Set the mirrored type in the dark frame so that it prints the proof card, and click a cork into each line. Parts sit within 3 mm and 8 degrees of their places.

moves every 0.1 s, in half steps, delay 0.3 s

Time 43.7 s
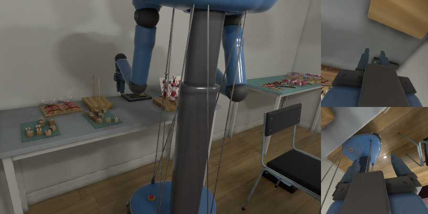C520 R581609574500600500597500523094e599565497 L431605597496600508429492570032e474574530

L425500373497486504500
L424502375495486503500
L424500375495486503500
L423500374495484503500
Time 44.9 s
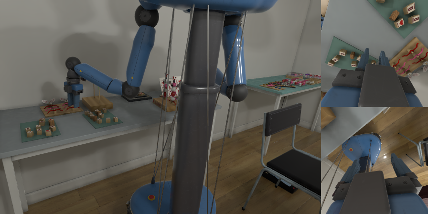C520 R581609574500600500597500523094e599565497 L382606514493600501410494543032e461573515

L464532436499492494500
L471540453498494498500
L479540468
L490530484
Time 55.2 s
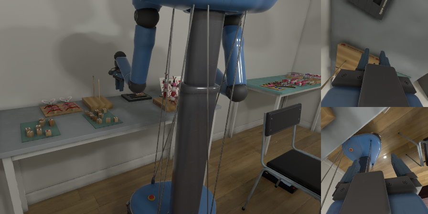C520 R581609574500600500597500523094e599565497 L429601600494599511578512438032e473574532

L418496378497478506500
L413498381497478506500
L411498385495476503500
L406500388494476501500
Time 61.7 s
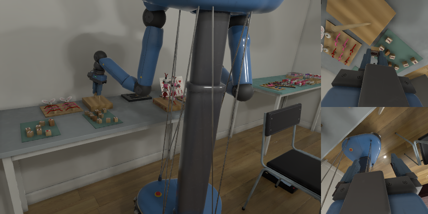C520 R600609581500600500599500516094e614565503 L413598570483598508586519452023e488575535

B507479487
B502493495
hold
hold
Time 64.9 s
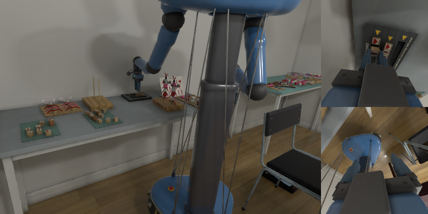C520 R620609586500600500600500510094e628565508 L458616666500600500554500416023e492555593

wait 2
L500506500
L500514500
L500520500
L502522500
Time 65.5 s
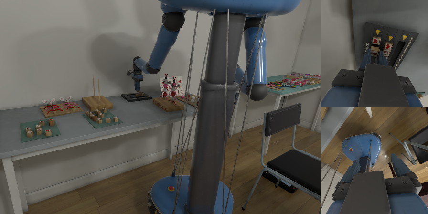C520 R620609586500600500600500510094e628565508 L458617666500600500554500416023e492555593

L502522500
L504520503
L504512503
L504506503
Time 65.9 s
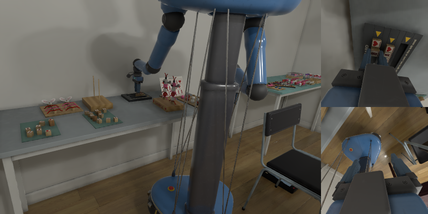C520 R620609586500600500600500510094e628565508 L458622666500600500554500416023e491555594

hold
hold
hold
L502498500500500500510
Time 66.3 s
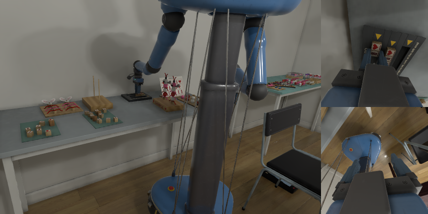C520 R620609586500600500600500510094e628565508 L458624666500600500554500416023e492554594

L502498500500500500509
hold
L500500500
L500500500
hold
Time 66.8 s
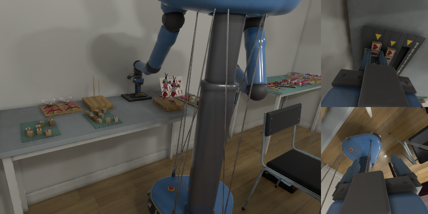C520 R620609586500600500600500510094e628565508 L459624666500600500554500416030e492554594

L500492500
L500478500
L498462490500498500500
L494448471500492500500
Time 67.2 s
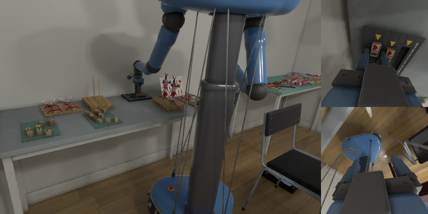C520 R620609586500600500600500510094e628565508 L459624666500600500554500416032e492554594

L489444444500484500500
L482448410500476500500
L476460383502470500500
L472472368504464501500
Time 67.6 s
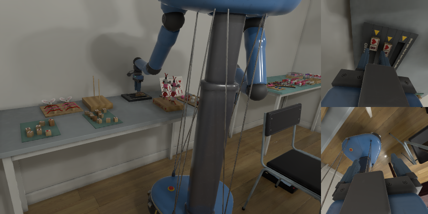C520 R620609586500600500600500510094e628565508 L458614662500600500558500418032e493559588

L471484364504462503500
L469492362505462505500
L467498361505462505500
L467500359505462505500
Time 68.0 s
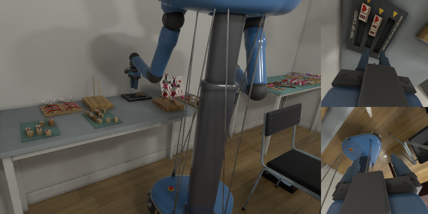C520 R620609586500600500600500510094e628565508 L452606636499600503576503435032e497570568

L469498360503462505500
L470496358501462504500
L470496358499460504500
L467496359499460504500
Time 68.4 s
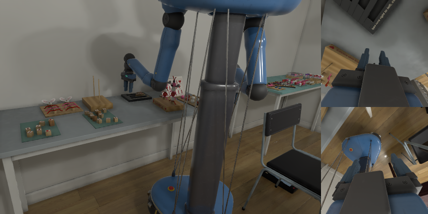C520 R620609586500600500600500510094e628565508 L446605605494600507591509459032e506575549

L467496359497462504500
L470500358496462501500
L471506360496462499500
L473514364496464497500
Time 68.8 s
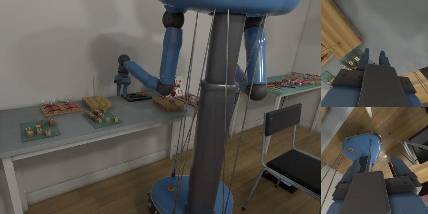C520 R620609586500600500600500510094e628565508 L439604574489599506599512488032e514576542

L479524377495468493500
L484532396496474489500
L488538421498480488500
L495544444500484488500
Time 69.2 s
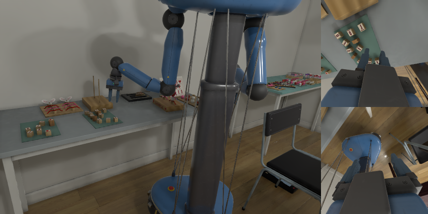C520 R620609586500600500600500510094e628565508 L433606544490599502598510515032e513576541

L499540465499490492500
L501530484499494496500
L501518494
hold
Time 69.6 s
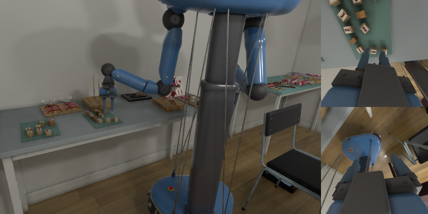C520 R620609586500600500600500510094e628565508 L432615528499600501596501529032e509576539

L500502500
hold
hold
hold
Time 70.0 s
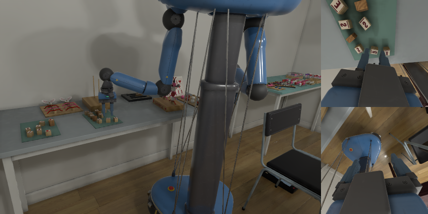C520 R620609586500600500600500510094e628565508 L432618527500600500595500531032e509576539

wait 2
L500514500
L500528500
L500532500
L502526500
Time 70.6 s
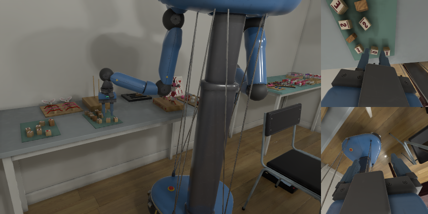C520 R620609586500600500600500510094e628565508 L432619527500600500595500531032e509576540

L502514500
L500504500
hold
hold
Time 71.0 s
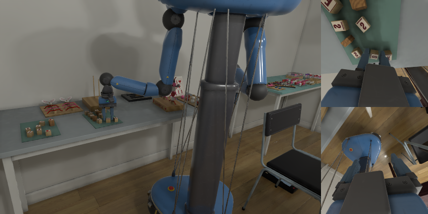C520 R620609586500600500600500510094e628565508 L432625527500600500595500531032e510576540

L500500500500502500486
hold
hold
hold
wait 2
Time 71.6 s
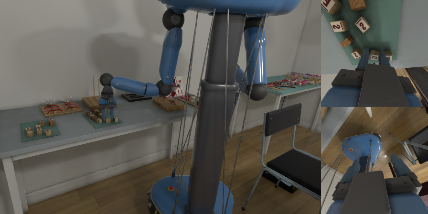C520 R620609586500600500600500510094e628565508 L432625527500600500595500530032e510576540

L500490500
L500476500500500500494
L500458510500496502500
L504440527499488504500
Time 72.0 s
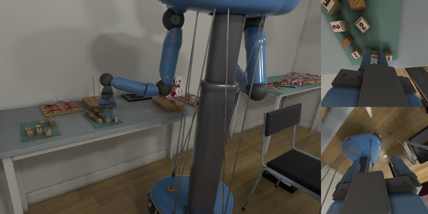C520 R620609586500600500600500510094e628565508 L432625527500600500595500530023e510576540

L510438554501476506500
L512446589502462510500
L516458616506452511500
L518470628509446507500
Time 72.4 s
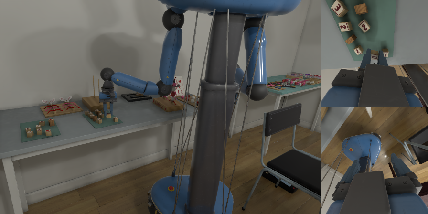C520 R620609586500600500600500510094e628565508 L432614531498600499593503536023e511576540

L520482633512444504500
L521490635512444500500
L523496637512442498500
L525498640513442496500
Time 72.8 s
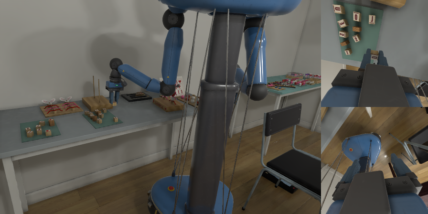C520 R620609586500600500600500510094e628565508 L436606557490600501573506568023e515576541

L525498640511442494500
L522496643509442491500
L522496645507440491500
L522496643506440491500
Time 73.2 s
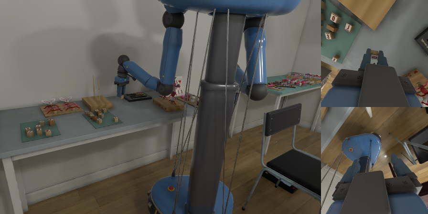C520 R620609586500600500600500510094e628565508 L441605587490599505536499593023e508576546

L525500640502440490500
L528506630496442489500
L529512614493448491500
L523522597497456493500
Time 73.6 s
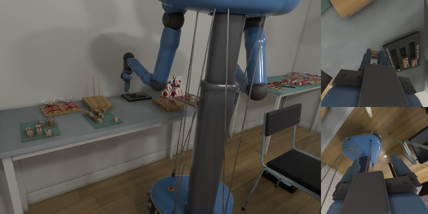C520 R620609586500600500600500510094e628565508 L446604619494600505491494599023e498572562

L516532577499464496500
L509540558500474498500
L504540539502484500500
L501534518502492500500
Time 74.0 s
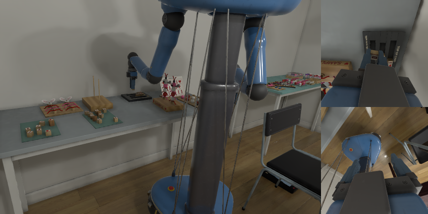C520 R620609586500600500600500510094e628565508 L452608643500600500455500589023e494565578

L499522506
L500508500500500500500
hold
hold
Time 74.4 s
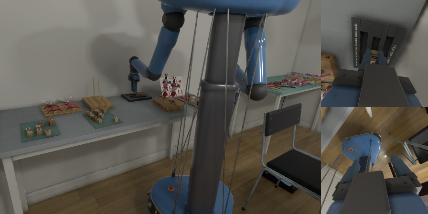C520 R620609586500600500600500510094e628565508 L453616650500600500446500584023e493563581

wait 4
L498508502
L498516502
L500520500
L502522500
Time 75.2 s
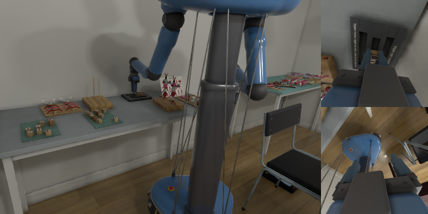C520 R620609586500600500600500510094e628565508 L453617650500600500446500584023e493563581

L502522500
L504520501
L504514503
L506514503
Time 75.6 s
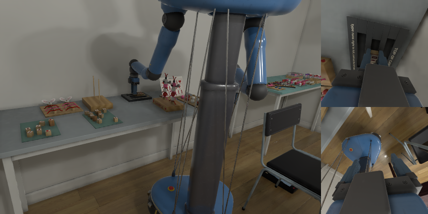C520 R620609586500600500600500510094e628565508 L453621650500600500446500584023e493563581

hold
hold
hold
hold
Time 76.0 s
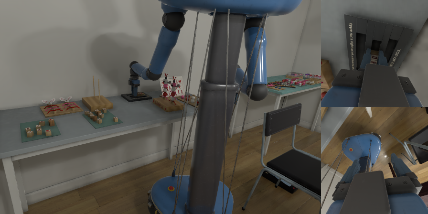C520 R620609586500600500600500510094e628565508 L454624651500600500446500584023e493563581

L500498502
L500500502500500500510
L500500502500500500509
hold
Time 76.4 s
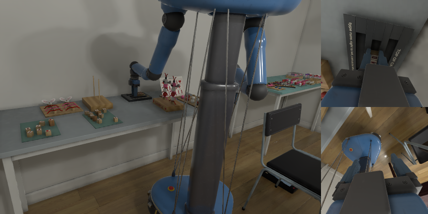C520 R620609586500600500600500510094e628565508 L454624651500600500446500584023e493563581

hold
L500498500
L500486498
L501470496500502500500
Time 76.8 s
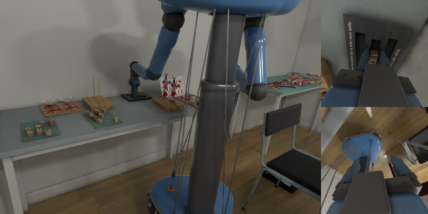C520 R620609586500600500600500510094e628565508 L454624651500600500446500584033e493563582

L495454483500506500500
L486444463500512500500
L470448433500524500500
L458458404500534500500
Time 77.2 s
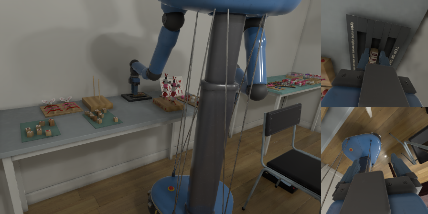C520 R620609586500600500600500510094e628565508 L453618649500600500448500585032e493564580

L447468388502540502500
L440476381503546505500
L434480378503548507500
L432484378501546508500
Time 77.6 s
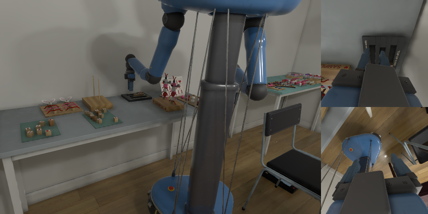C520 R620609586500600500600500510094e628565508 L444608630499600502469498595032e494569569

L434486378498546510500
L434488376498548510500
L434490376497546508500
L434494376493546507500
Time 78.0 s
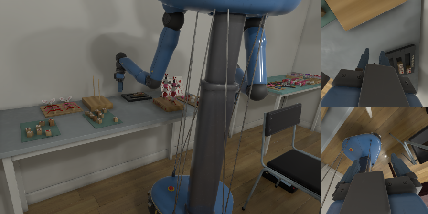C520 R620609586500600500600500510094e628565508 L430604603494600505505496600032e495572556

L430500380491546503500
L423508385490546496500
L423516399491542493500
L427522412491538491500
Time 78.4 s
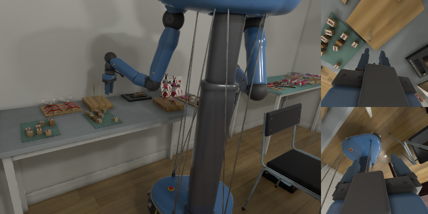C520 R620609586500600500600500510094e628565508 L416602576491600504540500592032e491572549

L435530427495532491500
L445536441497526493500
L456542455498520498500
L468546469500514502500
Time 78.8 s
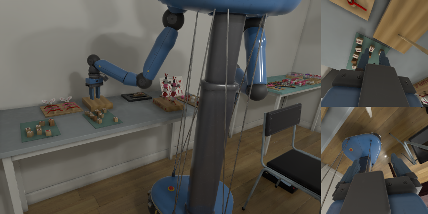C520 R620609586500600500600500510094e628565508 L400607556499600501565500576032e478567546

L482538483500508502500
L493524493
L498512498
L500504500
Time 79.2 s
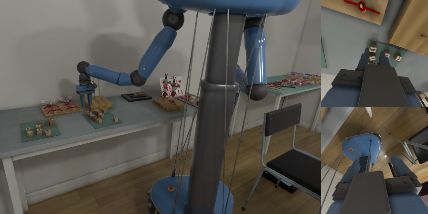C520 R620609586500600500600500510094e628565508 L393616549500600501573499568032e472565544

hold
hold
hold
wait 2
L500514500
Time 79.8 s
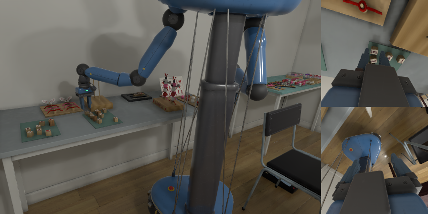C520 R620609586500600500600500510094e628565508 L393618549500600500573500568032e472565543

L502530500
L502532500
L500526500
L500516500
hold
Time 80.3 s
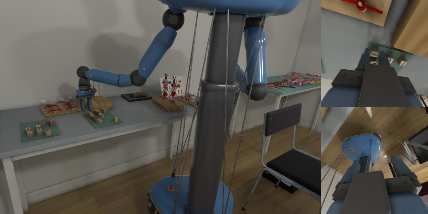C520 R620609586500600500600500510094e628565508 L393623549500600500573500568032e473565543

hold
hold
hold
L500498500500500500486
hold
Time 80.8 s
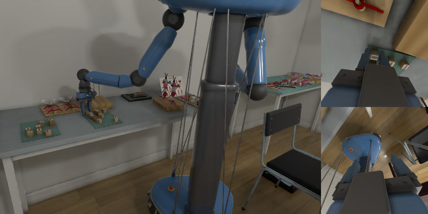C520 R620609586500600500600500510094e628565508 L393625549500600500573500568032e473565543

L500500500
hold
hold
hold
L500498500500500500494
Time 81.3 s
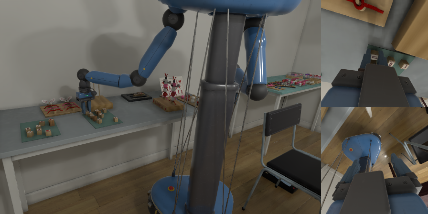C520 R620609586500600500600500510094e628565508 L393625549500600500573500568023e473565543

L500484500
L502468502
L512448512500494500500
L530432529500488500500
L554430555500478502500
L576438581501466504500
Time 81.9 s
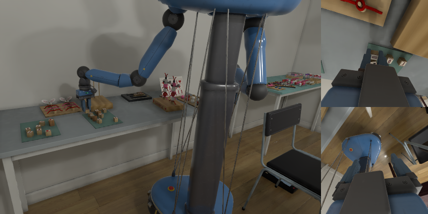C520 R620609586500600500600500510094e628565508 L394618550500600500572500570023e474565544

L586452598505460509500
L586468611508458511500
L576482621509456507500
L567490630510456502500
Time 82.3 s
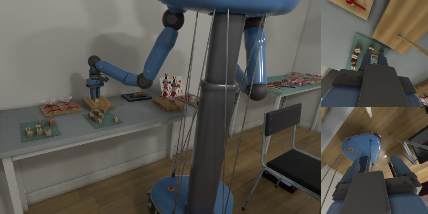C520 R620609586500600500600500510094e628565508 L409604566494600501553502584023e486571548

L561496637509456497500
L557500639507456493500
L555502638506456491500
L557504639502454490500
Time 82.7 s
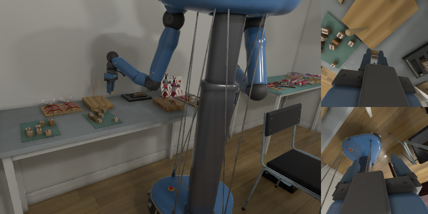C520 R620609586500600500600500510094e628565508 L424601595490599504522498597023e494572554

L562508635498454490500
L564510634498454490500
L563514629497456491500
L558518622497458495500
